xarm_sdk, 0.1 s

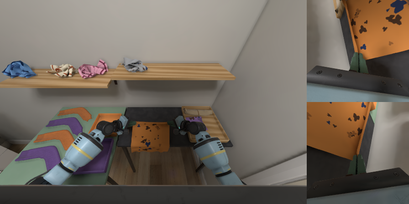R 544 -113 89, 58 58 -57, 41 40 82, 2. L 542 136 90, 57 -58 -58, -40 42 -81, 2. Base. Head 0 42. Camera 109 0 680, 74 0 -67, 0 -100 0
right.set_servo_cartesian([544.1, -112.5, 88.8, 125.0, -0.8, 134.7])
right.set_gripper_position(15)
left.set_servo_cartesian([541.8, 135.7, 90.1, -125.4, 0.4, -136.0])
left.set_gripper_position(14)
base.move(0.0, 0.0, 0.0)
head.move(0.0, 42.0)

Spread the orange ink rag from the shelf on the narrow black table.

right.set_servo_cartesian([552.1, -112.4, 86.9, 125.7, -0.8, 134.2])
right.set_gripper_position(26)
left.set_servo_cartesian([549.8, 136.7, 87.2, -126.1, 0.4, -136.0])
left.set_gripper_position(26)
base.move(0.0, -0.2, 0.0)
